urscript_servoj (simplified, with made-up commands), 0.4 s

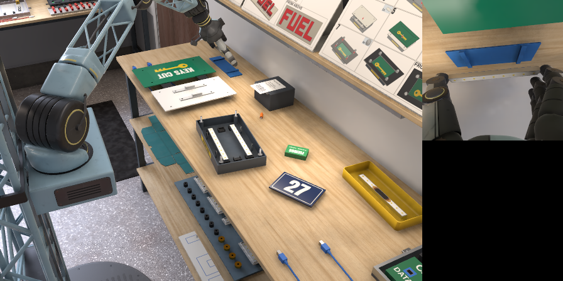R joints -49 61 -5 57 -27 41 -21, 814 657 75, 54 4 -84, 5 100 8, 152, tips 0 -104 169, 30 103 171, 0 95 175, -30 97 174. Torso joints 487. Camera 98 -1019 869, 29 77 -57, 93 -37 -2
servoj([-0.8586, 1.0615, -0.0912, 0.9922, -0.4626, 0.7154, -0.3677])
rq_move(0)
set_thumb([0.000, -0.104, 0.169])
set_index([0.030, 0.103, 0.171])
set_middle([0.000, 0.095, 0.175])
set_ring([-0.030, 0.097, 0.174])
set_torso([0.487])

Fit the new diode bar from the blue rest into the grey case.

servoj([-0.8831, 0.9172, -0.1433, 1.2118, -0.5058, 0.6035, -0.3246])
set_thumb([0.000, -0.098, 0.172])
set_index([0.030, 0.093, 0.175])
set_ring([-0.030, 0.098, 0.173])
